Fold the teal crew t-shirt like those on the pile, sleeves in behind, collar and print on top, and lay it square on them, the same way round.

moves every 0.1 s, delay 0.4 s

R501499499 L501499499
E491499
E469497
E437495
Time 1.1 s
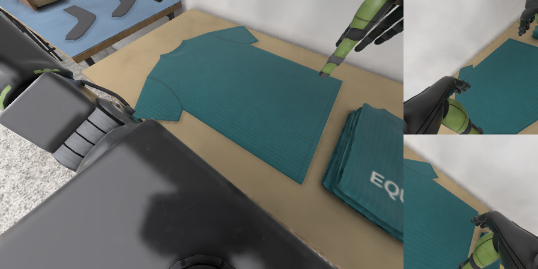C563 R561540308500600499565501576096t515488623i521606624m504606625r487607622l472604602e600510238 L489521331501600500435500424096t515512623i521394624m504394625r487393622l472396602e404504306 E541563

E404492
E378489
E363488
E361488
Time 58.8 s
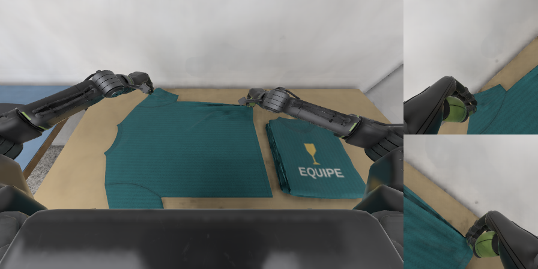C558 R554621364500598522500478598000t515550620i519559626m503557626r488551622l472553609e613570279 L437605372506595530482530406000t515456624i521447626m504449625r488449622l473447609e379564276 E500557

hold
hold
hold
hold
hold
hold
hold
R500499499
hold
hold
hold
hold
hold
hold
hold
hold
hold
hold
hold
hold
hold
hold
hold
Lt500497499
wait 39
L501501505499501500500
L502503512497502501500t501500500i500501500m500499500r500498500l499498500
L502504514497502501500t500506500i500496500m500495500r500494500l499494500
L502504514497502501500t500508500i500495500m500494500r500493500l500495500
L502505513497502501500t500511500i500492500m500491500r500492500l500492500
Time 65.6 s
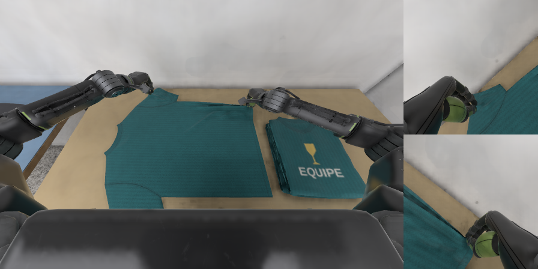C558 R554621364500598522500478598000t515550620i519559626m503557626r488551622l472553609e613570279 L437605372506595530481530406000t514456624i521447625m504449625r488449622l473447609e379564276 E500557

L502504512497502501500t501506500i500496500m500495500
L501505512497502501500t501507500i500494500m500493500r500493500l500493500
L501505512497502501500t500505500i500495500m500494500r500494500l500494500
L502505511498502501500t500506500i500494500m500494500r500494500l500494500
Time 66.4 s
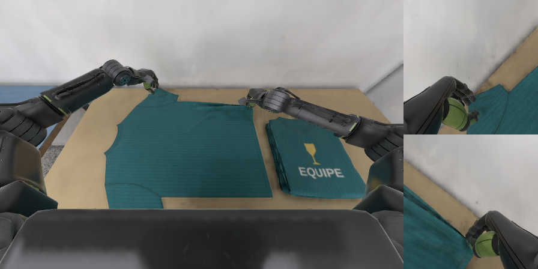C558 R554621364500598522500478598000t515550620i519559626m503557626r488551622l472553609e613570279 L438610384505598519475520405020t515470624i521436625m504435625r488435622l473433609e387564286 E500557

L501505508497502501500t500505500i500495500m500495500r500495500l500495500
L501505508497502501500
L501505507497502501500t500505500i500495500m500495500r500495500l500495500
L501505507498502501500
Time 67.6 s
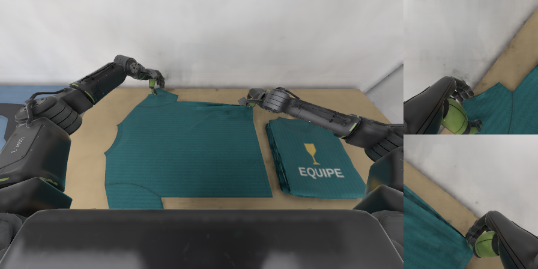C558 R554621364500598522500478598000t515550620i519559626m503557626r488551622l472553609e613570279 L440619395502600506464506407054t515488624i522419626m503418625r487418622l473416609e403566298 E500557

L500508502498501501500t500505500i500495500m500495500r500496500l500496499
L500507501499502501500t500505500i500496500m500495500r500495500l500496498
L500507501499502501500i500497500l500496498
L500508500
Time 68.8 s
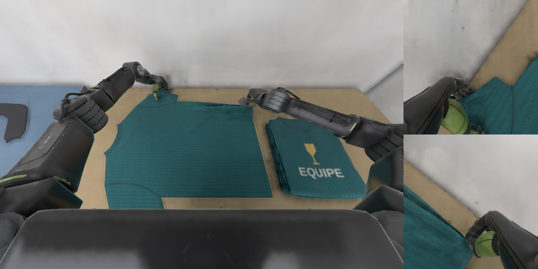C558 R554621363500598522500478598000t515550620i519559626m503557626r488551622l472553609e613570279 L440630399501600501460501408076t514499624i521408626m504408625r487407622l473410609e416570303 E500557

L501501502
L503502501
L501503500
L500503499
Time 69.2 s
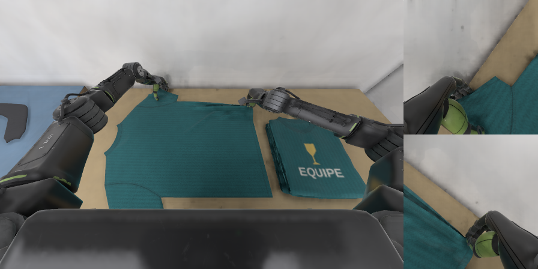C558 R554621363500598522500478598000t515550620i519559626m503557626r488551622l472553609e613570279 L440630399500600501460501408076t514499624i521408626m504408625r487407622l473410609e416571303 E500557

L499502498t501498500i500499500r500503500l499499500
L499502497t501493501i500502500m500501500r500505500l499501500
L499502496t501487500i500505500m500503500
L498502496t501479500i500509500m500506500
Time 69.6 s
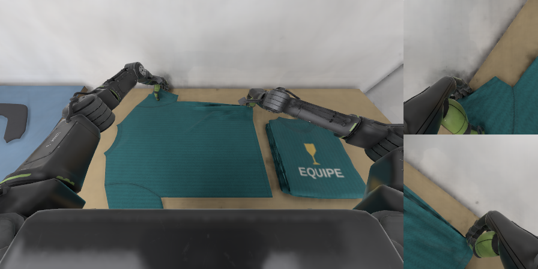C558 R554622363500598522500478598000t515550620i519559626m503557626r488551622l472553609e613570279 L441632400500600500460500409076t514499624i521408626m504408625r487407622l473410609e421571305 E500557

L498502496t502471497i500514500m500509500r500502500l500501500
L499502496t502473496i500514499m500510499r500505500l500504500
L499503496t501483497r500506500
L498502495t500499500i500502500m500503500r500504500l500503500
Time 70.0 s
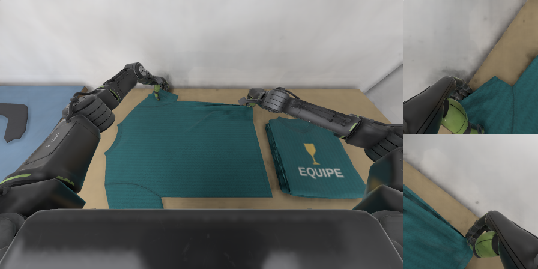C558 R554621364500598522500478598000t515550620i519559626m503557626r488551622l472553609e613570279 L441632400500600500460500408068t515494624i521411626m504409625r487412622l473411609e421571305 E500557

L498502495500500500500t499514503i500497501m500499501
L498502495t498521503i500495500m500497501r500499500l500499500
L498502495500500500500i500497500m500500501r500501500l500501500
L497502495t499515501i500498500
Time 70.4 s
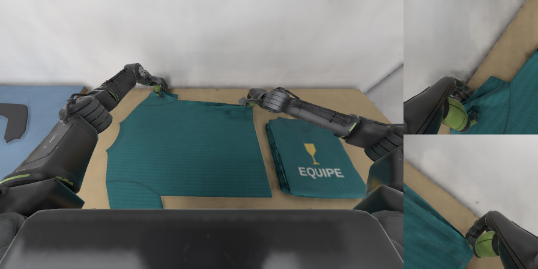C558 R554622364500598522500478598000t515550620i519559626m503557626r488551622l472553609e613570279 L440632400500600500460500408030t517467621i521423625m504420624r487417622l473415609e419571304 E500557

L497503495t500509500i500502500m500503500r500504500l500503500
L497503495500500500500t501507500
L498503495t501500500i500504500m500504500r500505500l500504500
L498503495501500499500t501490500i500504500m500502500r500506500l500505500
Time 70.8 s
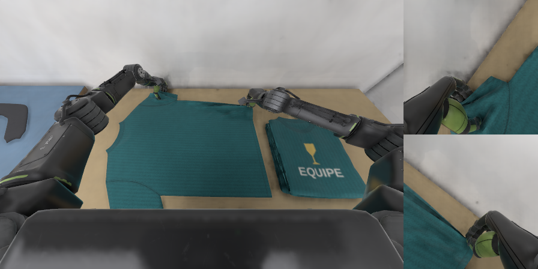C558 R554621364500598522500478598000t515550620i519559626m503557626r488551622l472553609e613570279 L440632399500600501460501408049t515483624i521419625m504418625r487417622l473416609e416572303 E500557

L498503494t502478497i500510499m500505499l500505500e493500498
L498503495t503465492i500516497m500509498r500505500l500504500
L499503496t503468490i500516496m500511497r500506500l500505500
L499502496501500499500t502484495i500511498m500510499r500509500l500507500
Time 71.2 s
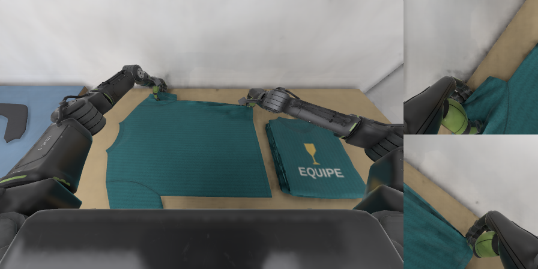C558 R554622364500598522500478598000t515550620i519559626m503557626r488551622l472553609e613570279 L440632398500600501460501409049t514486624i521422625m504422625r487421622l473420609e414572302 E500557

L498501495t500498501i500504500r500509500l500507500
L498501494t499505503i500501501m500502501r501506499l500503500
L499501494500500500500t499513504i500497501m500499500r501503499l499500500
L498502494t498518505i500494502m500498501r501502499l500497500
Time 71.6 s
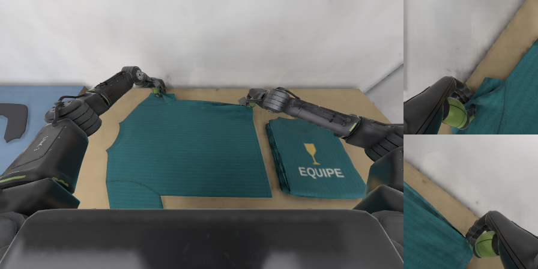C558 R554622364500598522500478598000t515550620i519559626m503557626r488551622l472553609e613570279 L439632397501600502460503409006t517455618i521437623m504430623r487426622l473426609e412571301 E500557

L498501494500500500500t499515504i500496501m500500501r500503499l500499500
L498502495500500499500t499512503
L498503495500500499500t500505501i500502500m500504500r500505500l500503500
L498503495t501497499i500503499m500501499r500507500l500506500
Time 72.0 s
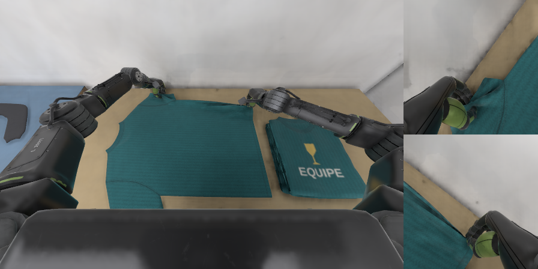C558 R554621364500598522500478598000t515550620i519559626m503557626r488551622l472553609e613570279 L439632396501600504459504409015t516463622i521435624m504432624r487429622l472430609e409572300 E500557

L497503494501500500500t501489498i500506499m500503499
L498503494t502481494i500510497m500505497
L498503495t503474490i499514496m500509497
L499502495501500499500t503474487i499515494m500511496r500503500l500502500
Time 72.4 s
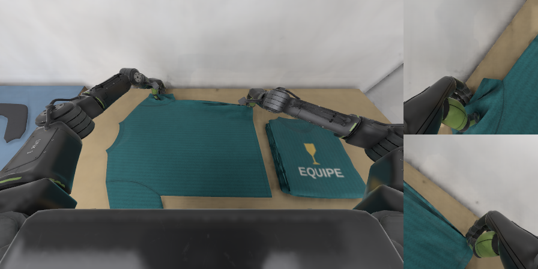C558 R554621364500598522500478598000t515550620i519559626m503557626r488551622l472553609e613570279 L438632395502600505459505409023t515471624i521433625m504432626r487432622l473431609e407572299 E500557

L498501495i499515495
L498501494t504478488i500517494m500510497r501504500l500502500
L498501494500499500500i500518493l500502500
L498502494501499499500t504478488i499520493m501511497r501504499l500502500
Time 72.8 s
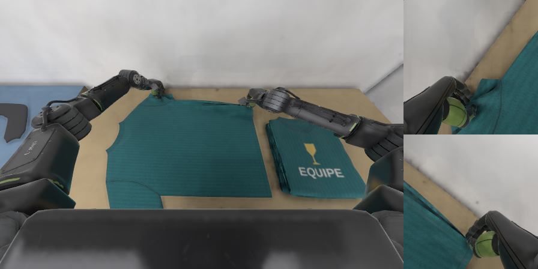C558 R554621364500598522500478598000t515550620i519559626m503557626r488551622l472553609e613570279 L438632394503600507459507409004t516456620i521439624m504434624r487436622l473435609e405572298 E500557

L498502494501500499500r500505499l500502500
L498502494t503477487i499521492m501512496l500502500
L499502493500500500500i500522492r500506499l500502500
L499502493500500499500m500512496r501508497
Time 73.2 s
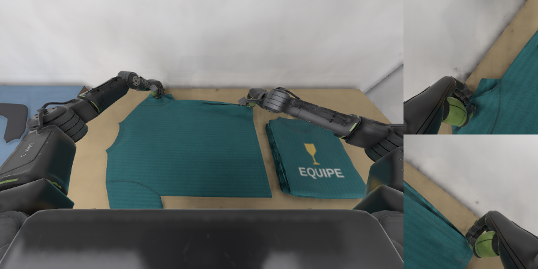C558 R554621363500598522500478598000t515550620i519559626m503557626r488551622l472553609e613570279 L438632393503600509460509409002t516453619i521438625m504435625r487437623l473438609e403573296 E500557

L498502493500500499500t504476486r501509497l500501500
Li500522491m500513495l500501500
hold
Lt505475486i501523491r501506498
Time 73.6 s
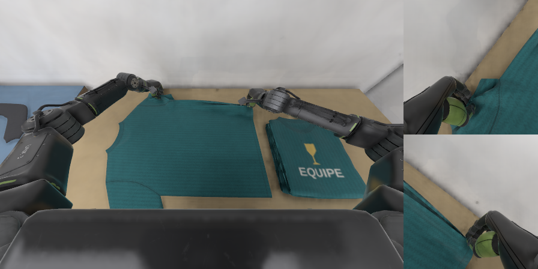C558 R554621363500598522500478598000t515550620i519559626m503557626r488551622l472553609e613570279 L437632392504599511460512409001t515453620i520438625m504436625r486437623l473440609e401573295 E500557

L499501496l500501500
hold
Lm501513495
Lt504474485l500501500
